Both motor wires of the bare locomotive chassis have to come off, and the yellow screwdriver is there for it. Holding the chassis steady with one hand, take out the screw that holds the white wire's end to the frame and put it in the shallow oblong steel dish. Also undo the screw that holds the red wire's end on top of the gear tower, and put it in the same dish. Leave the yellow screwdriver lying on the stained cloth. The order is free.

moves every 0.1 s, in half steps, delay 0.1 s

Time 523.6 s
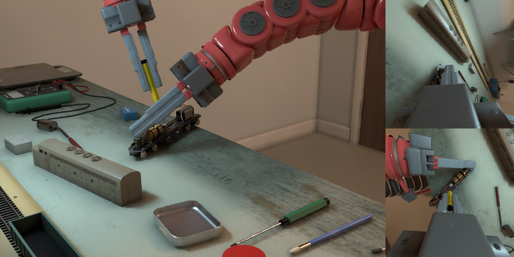C519 R482553448528595486406524476010e501469485 L475565425422557473439422512000e578519444

hold
hold
hold
R500496500
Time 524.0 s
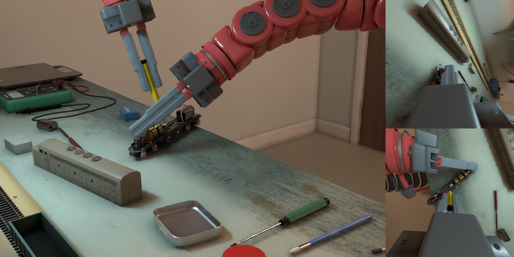C519 R482553449528595486407523471010e501469485 L475565425422557473439422512000e578519444

R500492500
R499490502
R499490502
hold
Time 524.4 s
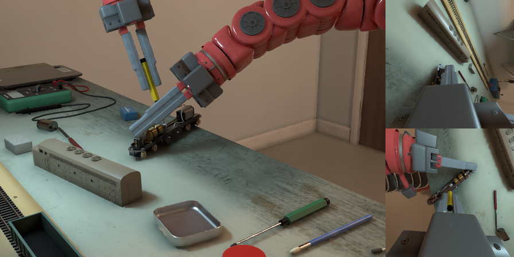C519 R482552449528595486407523471010e501469485 L475565425422557473439422512000e578519444

hold
R503496500
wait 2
R503496500511534496500
R503498500520568490500
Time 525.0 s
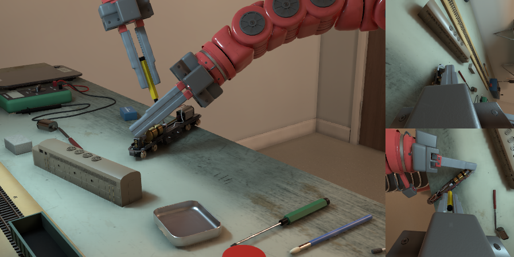C519 R482552449528595486407523471010e501469485 L475565425422557473439422512000e578519444

R504498501528596487500
R504498498532604485500
R504496498532608485500
R504496498532608485500
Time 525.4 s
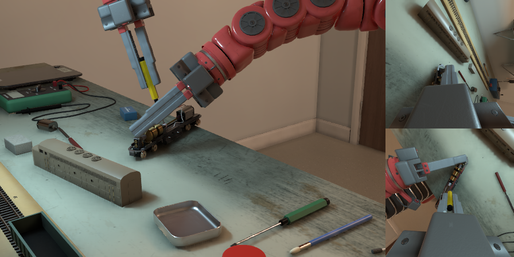C519 R482552449528595486406530516010e501469485 L475565425422557473439422512000e578519444

R504496498532610485500
R504496501531610483500
R503498500531610483500
R503498500531604483500
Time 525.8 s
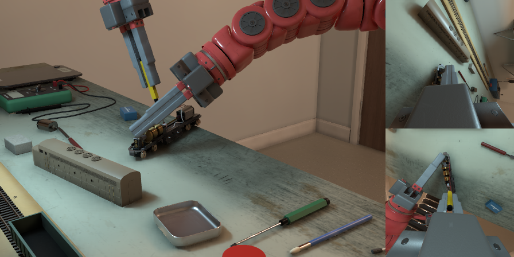C519 R482552449528595486437529572010e501469485 L475565425422557473439422512000e578519444

R501498498523574487500
R503498500513542493500
hold
hold
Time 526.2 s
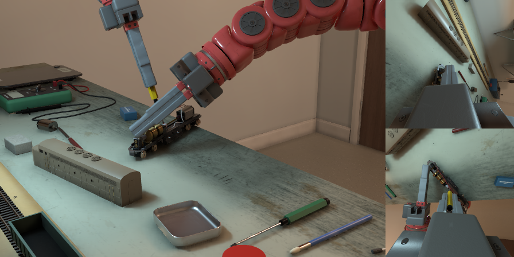C519 R482552448529595486480521596010e501470484 L475565425422557473439422512000e578519444

hold
hold
R504500501
R506502499
hold
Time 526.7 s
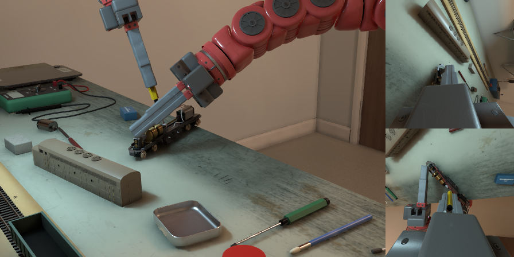C519 R482552449529595486481520596010e501470485 L475565425422557473439422512000e578519444

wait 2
R506500499
R507500498
hold
R504500498
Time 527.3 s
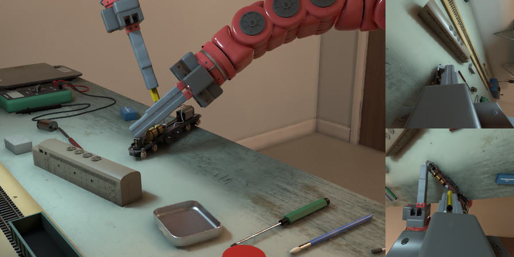C519 R482553449529595486481520596010e501470485 L475565425422557473439422512000e578519444

hold
R503500500
hold
hold
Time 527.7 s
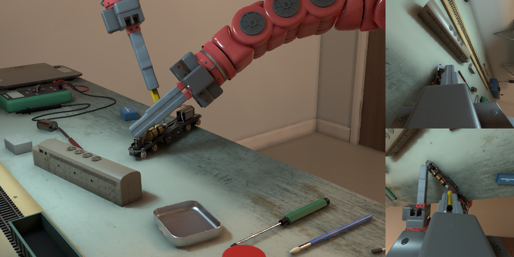C519 R483553448529595486481520596010e501470484 L475565425422557473439422512000e578519444

R504500498498490503500
R503500500495482503500
R503500500492474504500
R503500500492472504500
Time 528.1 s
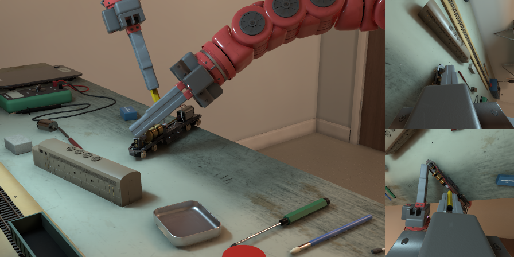C519 R483553448528595486477521595010e501470484 L475565425422557473439422512000e578519444

R503500500491470505500
R503500500491470505500
R503500500491470505500
R503500500492472504500
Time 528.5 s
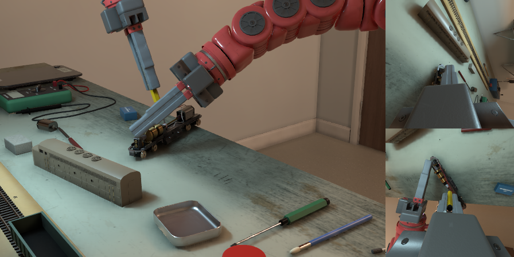C519 R483553449528595486461525589010e501470485 L475565425422557473439422512000e578519444

R504500498495480503500
hold
hold
hold
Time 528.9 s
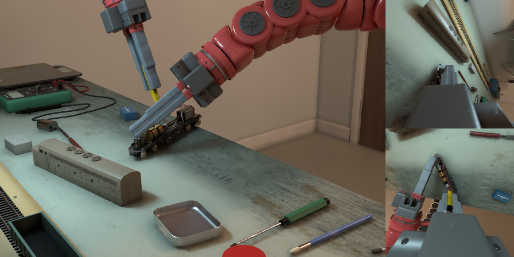C519 R483553449528595486450527582010e501470485 L475565425422557473439422512000e578519444

hold
hold
hold
R504500498495486503500
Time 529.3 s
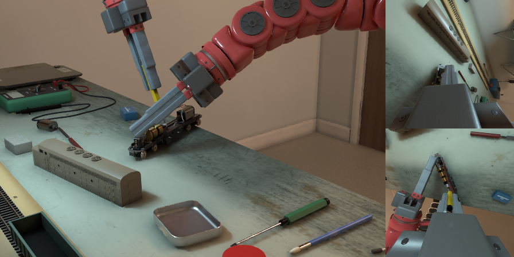C519 R483553449528595486450527582010e501470485 L475565425422557473439422512000e578519444

R504500498491470505500
R502500497488458506500
R502500497487454507500
R502500497487454507500
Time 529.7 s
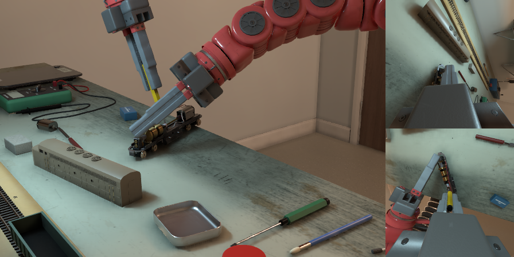C519 R483553449528595486439529574010e501469485 L475565425422557473439422512000e578519444

R503500500484454508500
R501500498485452506500
R503500500485454506500
R504498498491468505500
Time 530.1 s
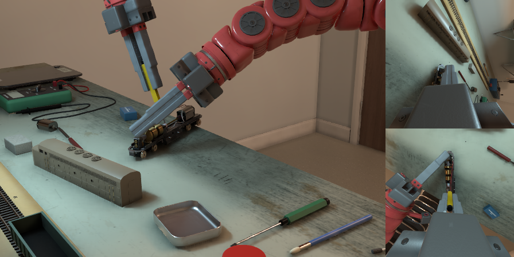C519 R482553449528595486421531553010e501469485 L475565425422557473439422512000e578519444

hold
hold
hold
hold
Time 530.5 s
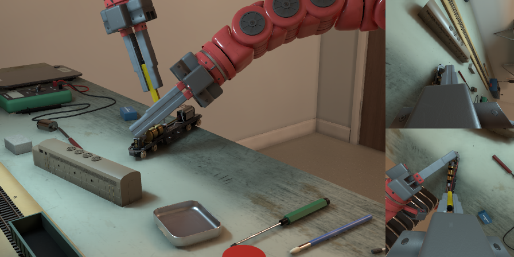C519 R483553449528595486414531541010e501469485 L475565425422557473439422512000e578519444

R503496500
R503492500
R500490500
R500490500
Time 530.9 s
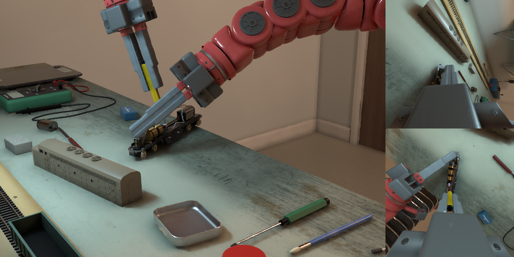C519 R483553449528595486414531540010e501469485 L475565425422557473439422512000e578519444

R500492500
hold
hold
hold
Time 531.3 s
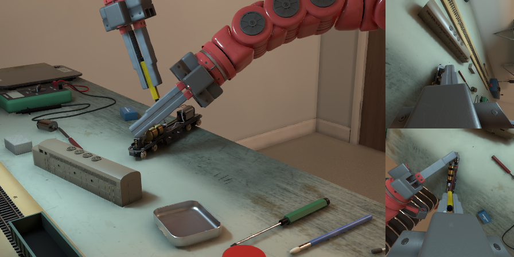C519 R482552449528595486414531541010e501469485 L475565425422557473439422512000e578519444

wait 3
R502498501498498499500
R499498502498498496500
R499498502497500495500
hold
R502500501499500494500
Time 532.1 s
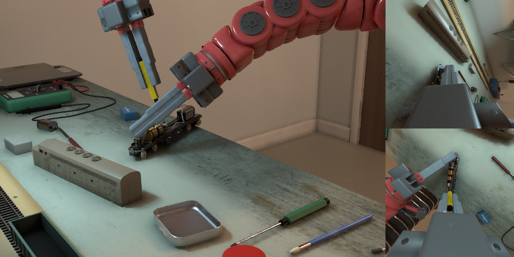C519 R482552449530594485414533540010e500470485 L475565426422557473439422512000e578519444

R500498500499500494500e486502492
R500498500498500496500
hold
hold
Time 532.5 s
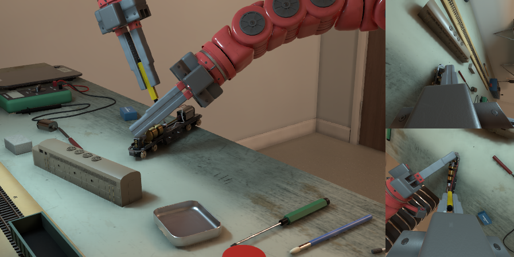C519 R481552449533593484416536540010e499471484 L475565426422557473439422512000e578519444

hold
R503498500513538493500
R503498500527576485500
R503498500538606481500
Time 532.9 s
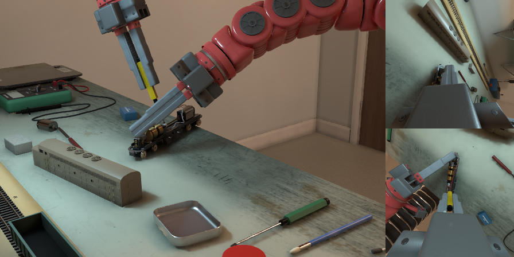C519 R481552449533593484418537543010e498470485 L475565425422557473439422512000e578519444

R504496501538610481500
R506496499528580487500
R506496499516546492500
hold
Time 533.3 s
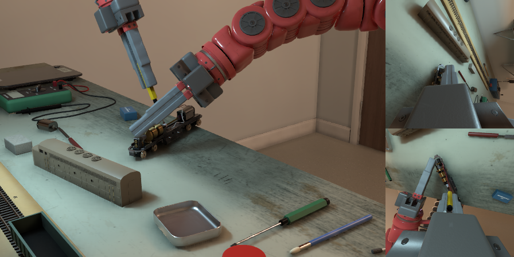C519 R481552449533593483458530586010e498470485 L475565425422557473439422512000e578519444

R503498500
hold
hold
R504502501
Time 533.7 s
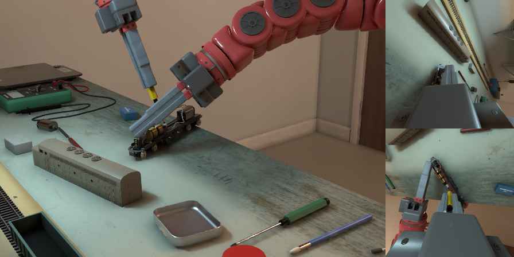C519 R481552449533593483466528590010e498470485 L475565425422557473439422512000e578519444

R506504499
R506504499
hold
hold
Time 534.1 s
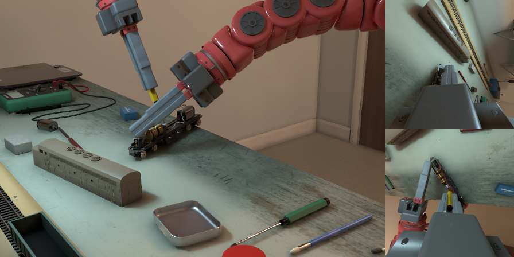C519 R482553449533593483466528590010e498470485 L475565425422557473439422512000e578519444

hold
R503498500
R504500498
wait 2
R504500498
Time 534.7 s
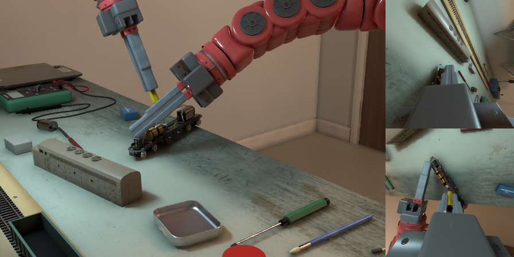C519 R482554449533593484466528590010e498470485 L475565425422557473439422512000e578519444

hold
hold
hold
R504500498497494500500
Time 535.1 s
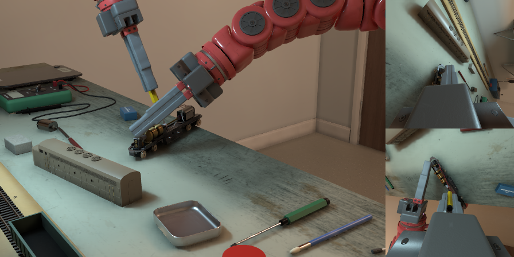C519 R482554449533593484466528590010e498470484 L475565425422557473439422512000e578519444

R504500498496490502500
R505500497495484503500
R505500497495484503500
hold
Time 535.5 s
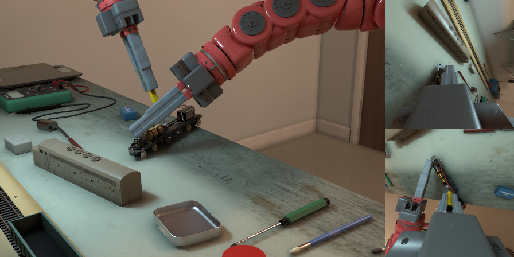C519 R482554449533593484460529587010e498471484 L475565425422557473439422512000e578519444

hold
hold
hold
hold
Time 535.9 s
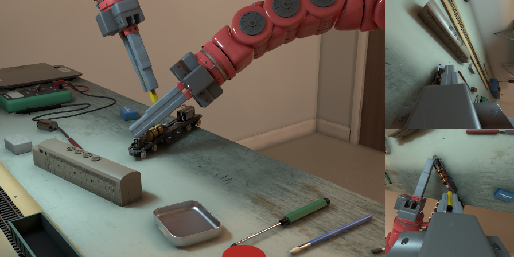C519 R482554449533593484457530585010e498471484 L475565425422557473439422512000e578519444

R504498498
R504496498
hold
hold
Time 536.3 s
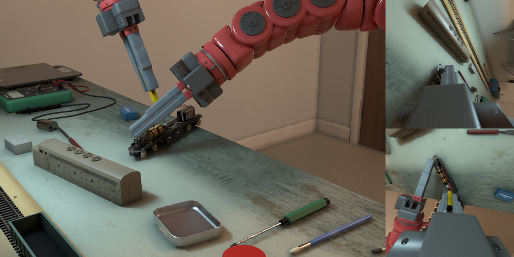C519 R482554448533593484457530585010e498471484 L475565426422557473439422512000e578519444

hold
hold
hold
R504496501
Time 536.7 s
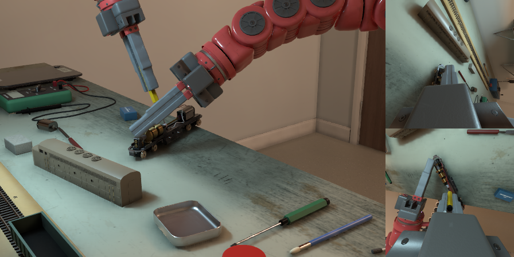C519 R482553448533593484457530585010e499471484 L475565425422557473439422512000e578519444

hold
hold
R504498501
hold
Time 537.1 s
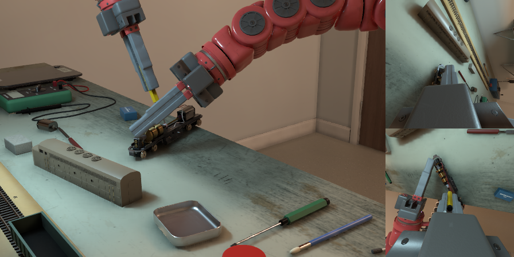C519 R482553449533593484457530585010e499470484 L475565425422557473439422512000e578519444

hold
hold
hold
R503500500
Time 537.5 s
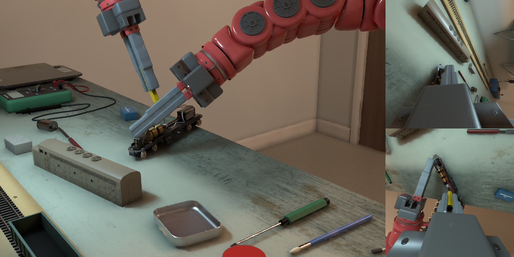C519 R482554449533593484457530585010e499470485 L475565425422557473439422512000e578519444

hold
hold
R503500500500498500500
hold
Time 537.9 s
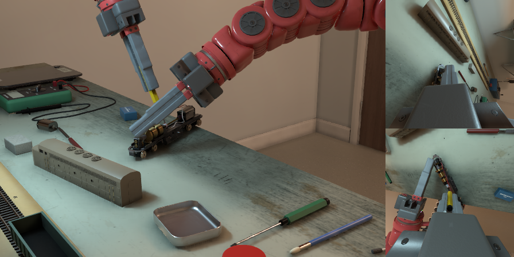C519 R482554449533593483457530585010e499471485 L475565425422557473439422512000e578519444

hold
hold
R504500498499496502500
R504500498498492503500
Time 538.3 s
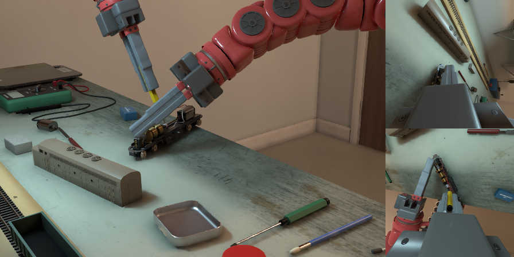C519 R482554449533593483457531585010e498471484 L475565425422557473439422512000e578519444

R504500498495488503500
R504500498495486503500
R504500498495486503500
R504500498495486503500
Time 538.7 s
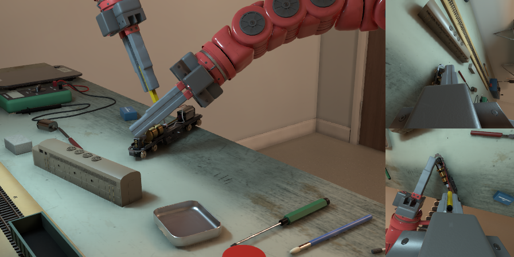C519 R482554449533593483451532581010e498471485 L475565425422557473439422512000e578519444

R504500498495486503500
R504500498495486503500
hold
R504500498499494502500
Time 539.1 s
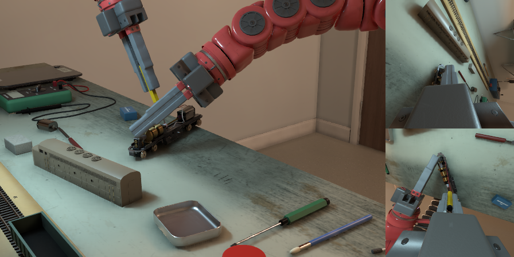C519 R482554449533593483444533576010e499471485 L475565425422557473439422512000e578519444

hold
hold
hold
R504500498495484503500
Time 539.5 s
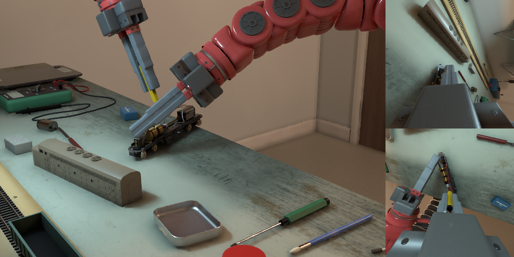C519 R482554449533593484443534575010e499471484 L475565425422557473439422512000e578519444

R502500497491470505500
R504500498487460507500
R504500498484456508500
R504500498483454509500
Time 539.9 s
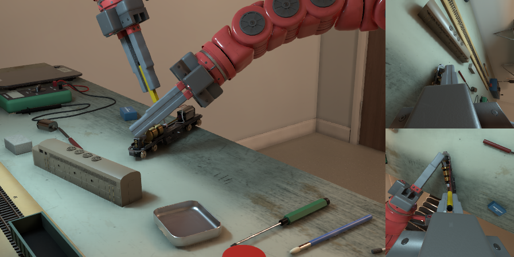C519 R482554449533593484432535564010e498471484 L475565425422557473439422512000e578519444

R503500500483454509500
R502500501483454509500
R501500498485456509500
R501500498489468507500
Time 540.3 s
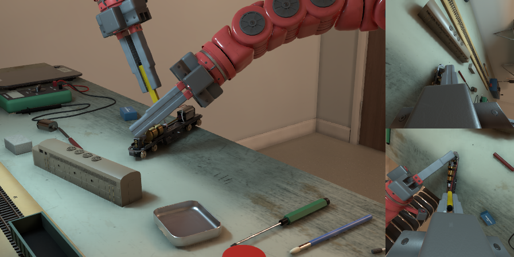C519 R482554449534593483417538541010e499472484 L475565425422557473439422512000e578519444

hold
R501500498498492503500
hold
hold
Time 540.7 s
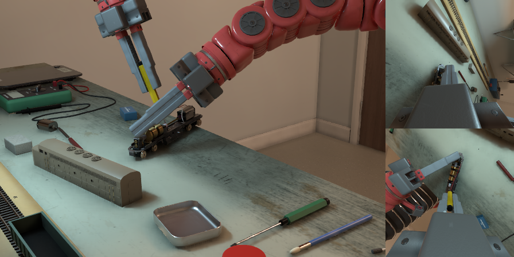C519 R482554449534593484412537530010e499472484 L475565425422557473439422512000e578519444

hold
R501500498495486503500
R503500500489472507500
R503500500485460509500
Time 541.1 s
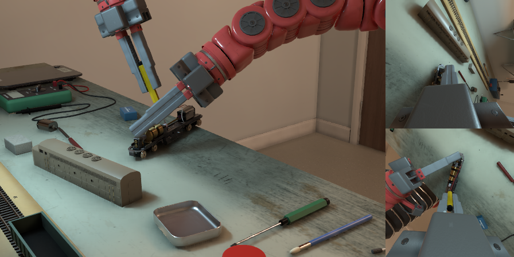C519 R482554449534593484411537526010e499472484 L475565425422557473439422512000e578519444

R503500500484456510500
R503500500483454509500
R503500500483454509500
R503500500483454509500
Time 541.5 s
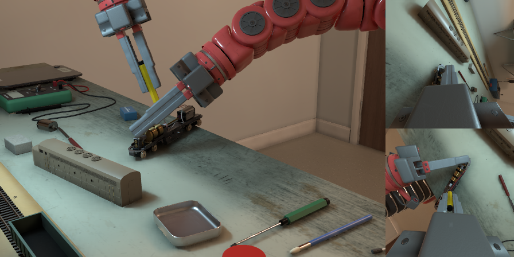C519 R482554449533593483406534500010e499472484 L475565425422557473439422512000e578519444

R502500497484452510500
R502500497484452510500
R502500497485456509500
R502500497489468507500
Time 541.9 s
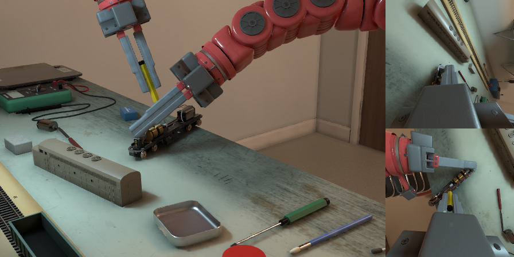C519 R482554449533593484408528473010e499472484 L475565425422557473439422512000e578519444

hold
hold
hold
hold
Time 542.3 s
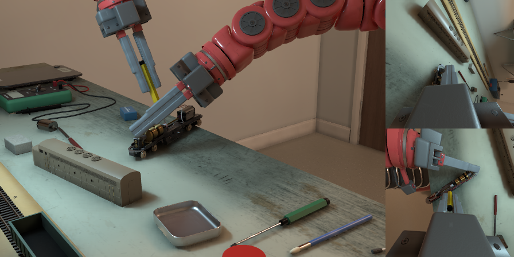C519 R482554449533593484411525462010e499472484 L475565425422557473439422512000e578519444

hold
R501500498495486503500
R501500498488470506500
R501502498484460508500
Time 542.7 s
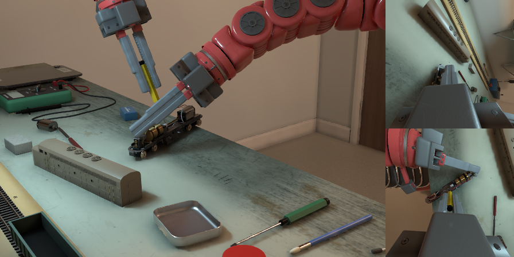C519 R482554449533593484412524459010e499472484 L475565425422557473439422512000e578519444

R503500500483456509500
R502500497484454510500
R502500497484454510500
R501500498483454509500
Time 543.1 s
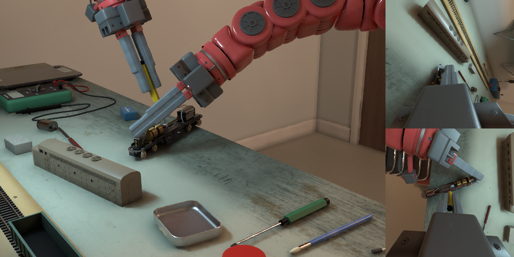C519 R482554449533593484424516437010e499472484 L475565425422557473439422512000e578519444

R501500498483454509500
R501500498483454509500
R502500497484456510500
R502500497488468509500
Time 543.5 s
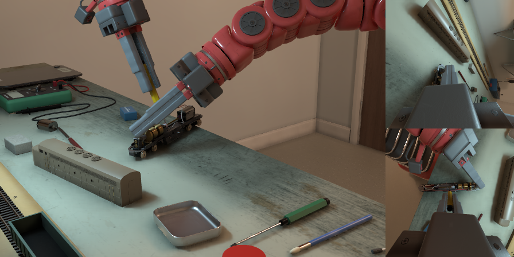C519 R482554449534593484442507419010e499472484 L475565425422557473439422512000e578519444

hold
R501500498496492502500
hold
hold
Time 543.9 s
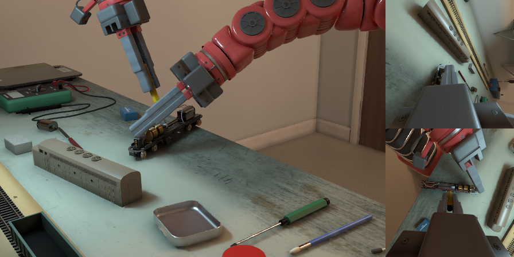C519 R482554449533593484452502413010e499472484 L475565425422557473439422512000e578519444

hold
hold
hold
hold
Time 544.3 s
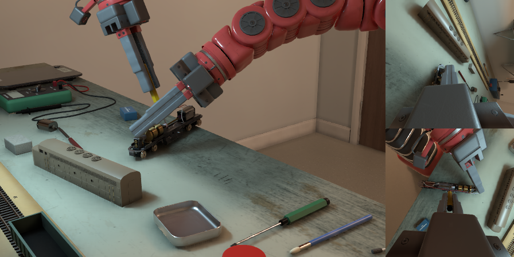C519 R482554449534593484452502412010e499472484 L475565425422557473439422512000e578519444

hold
hold
hold
hold
